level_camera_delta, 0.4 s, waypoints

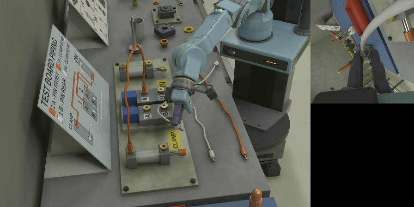R 19 767 865, -24 49 -84, 23 87 45, 12. Base. Camera 909, -3 63 78, 100 5 0

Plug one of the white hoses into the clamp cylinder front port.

R486497496508484550488 B500500500
